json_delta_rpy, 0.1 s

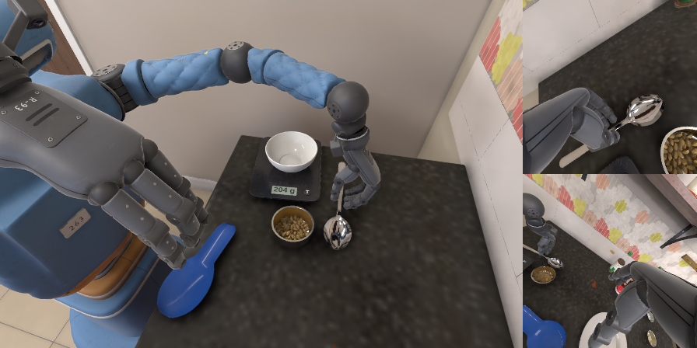R 540 -113 327, 0 0 -100, 100 0 0, 96, tips 17 -13 122, 29 106 124, 6 107 125, -18 107 121. L 727 189 41, -36 -18 -92, -92 -8 38, 15, tips 16 -31 124, 25 -62 125, 6 -63 125, -14 -63 121. Camera 720 -222 549, -28 62 -74, 94 34 -6

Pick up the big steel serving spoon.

{"left": {"position": {"x": -0.7, "y": 1.1, "z": -5.2}, "rotation": {"roll": -0.4, "pitch": 1.2, "yaw": -1.0}, "grip": 0.16}}
